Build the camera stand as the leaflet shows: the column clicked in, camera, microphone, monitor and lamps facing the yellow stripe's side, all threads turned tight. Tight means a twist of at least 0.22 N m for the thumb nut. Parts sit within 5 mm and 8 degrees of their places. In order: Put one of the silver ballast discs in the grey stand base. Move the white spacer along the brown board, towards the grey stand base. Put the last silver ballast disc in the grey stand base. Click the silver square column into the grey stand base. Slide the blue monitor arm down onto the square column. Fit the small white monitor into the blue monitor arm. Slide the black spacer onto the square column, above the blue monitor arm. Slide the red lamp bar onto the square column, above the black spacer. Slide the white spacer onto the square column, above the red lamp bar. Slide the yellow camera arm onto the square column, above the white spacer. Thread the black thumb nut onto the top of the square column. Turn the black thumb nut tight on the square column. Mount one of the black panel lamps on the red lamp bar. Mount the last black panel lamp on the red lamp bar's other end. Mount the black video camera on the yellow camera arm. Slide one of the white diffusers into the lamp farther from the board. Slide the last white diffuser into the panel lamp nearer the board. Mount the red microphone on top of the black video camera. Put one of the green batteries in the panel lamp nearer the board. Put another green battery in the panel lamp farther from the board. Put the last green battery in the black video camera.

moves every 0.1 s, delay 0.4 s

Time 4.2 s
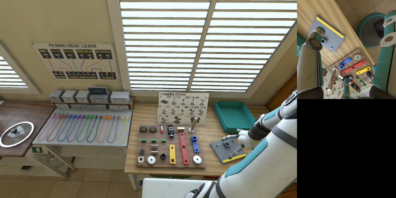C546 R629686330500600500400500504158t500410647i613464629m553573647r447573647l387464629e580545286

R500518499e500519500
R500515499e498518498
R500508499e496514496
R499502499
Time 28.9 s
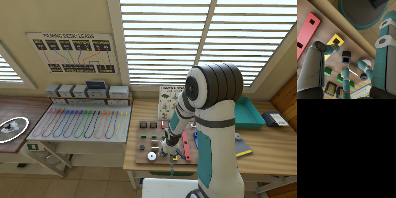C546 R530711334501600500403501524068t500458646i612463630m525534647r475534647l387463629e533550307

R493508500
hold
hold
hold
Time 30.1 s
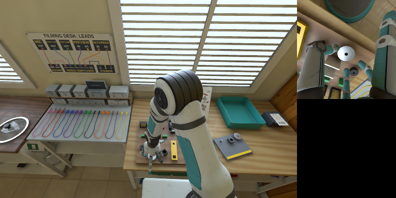C546 R504719335500600500410500543068t500458646i612463630m525534647r475534647l387463629e517558311

R501501499
hold
hold
Rt500501500i501500499m499498500r501499500
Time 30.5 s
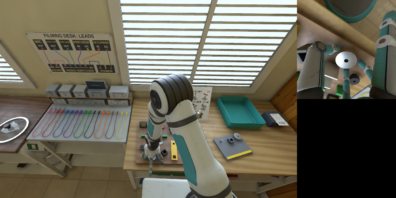C546 R504727335500600500409500540068t500458646i612463630m525534647r475534647l387463629e514565316

Rt500505500m497495500r503496500
Rt500508500m495493500r505493500
Rt500510500m493491500r507491500
Rt500509500m496496500r503496500
Rt500504500m496496500r503496500
Rt500503498m498498498r502497498
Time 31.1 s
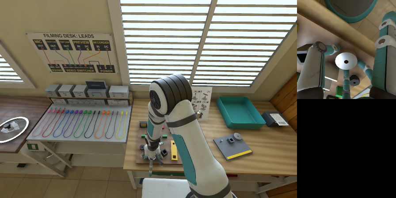C546 R504728335500600500408500540063t500461646i611464631m523531647r477532647l387463629e514565316

Rt500508496i499500500m495493496r506492496l503501502
Rt500514493i496501503m492489494r509488494l506502505
Rt500515494i494502505l506502505
R501497499i495502504l506502505
R501488499i497501502l506502505
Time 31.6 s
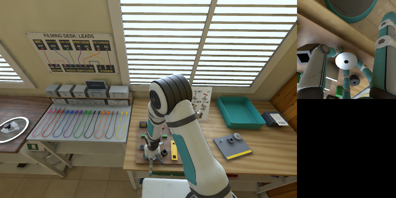C546 R504727335500600500408500540050t500467647i611464631m519526647r480527647l387463629e514565316

R503477500i498501501l506502505
R510466501500503500500r508488495l506502504
R518459503500507500500l506502504
R533463506500512500500
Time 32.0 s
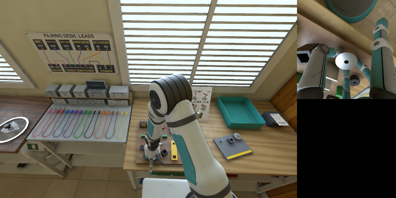C546 R504727334500600500408500540048t500468646i601467639m519525646r481526646l395466636e514565316

R546472509500517500500i504499497l505502503
R555483511500520500500
R559491513500522500500
R561498513500522499500l503501501
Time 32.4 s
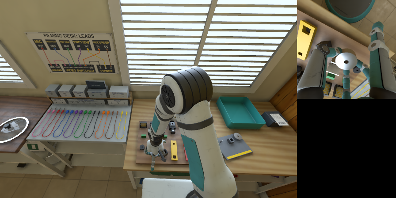C546 R508714335500600500411500545048t500468646i596469643m519525646r481526647l401468640e521554308

R562501512500522499500
R562503512500521499500l503501501
R562503513500520499500l503501501
R561503513500520499500
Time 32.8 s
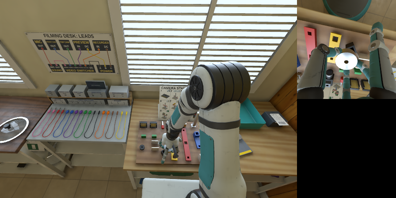C546 R533706341499600500430499572048t500468646i595469643m519525646r481526647l406469643e537548305

R562502513500520499500m491490495r510490494
R562503513500519499500
R562503513500518499500
R562503513500517499500
